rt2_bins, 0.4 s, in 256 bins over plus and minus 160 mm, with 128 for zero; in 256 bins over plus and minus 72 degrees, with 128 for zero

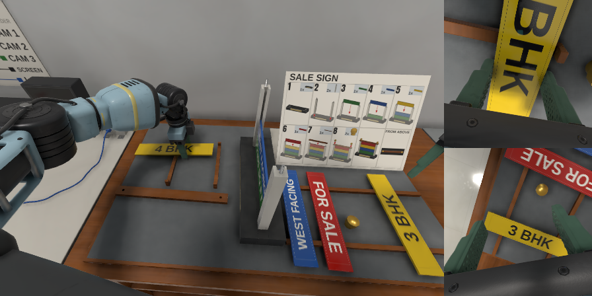R 472 -296 260, -15 14 -98, 70 71 0, 76. L 641 275 36, 2 -8 -100, 98 18 0, 54. Base. Head 15 46. Camera 189 21 559, 67 18 -72, 26 -97 0

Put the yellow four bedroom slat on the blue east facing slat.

0 129 136 131 129 127 131 79 128 128 139 128 128 128 153 128 128 128 128 128
